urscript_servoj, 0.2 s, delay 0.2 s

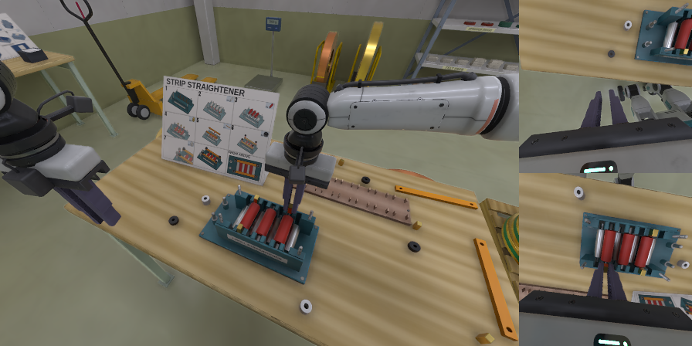R joints 101 18 -105 95 100 -78 92, 445 -43 106, 0 0 -100, 31 95 0, 10. L joints 112 79 -100 128 101 -97 -135, 332 329 178, 0 0 -100, -7 -100 0, 18. Torso joints 347. Base. Camera 150 8 517, 70 7 -72, 10 -100 0
servoj([1.7623, 0.3191, -1.8298, 1.6556, 1.7392, -1.3637, 1.6098]) # right
rq_move(235) # right
servoj([1.9540, 1.3835, -1.7382, 2.2371, 1.7594, -1.6885, -2.3510]) # left
rq_move(219) # left
set_torso([0.347])
set_base([0.000, 0.000, 0.0000])

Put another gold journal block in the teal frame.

servoj([1.7508, 0.3177, -1.8353, 1.6538, 1.7284, -1.3551, 1.6112]) # right
rq_move(255) # right
set_base([0.000, 0.000, 0.0001])
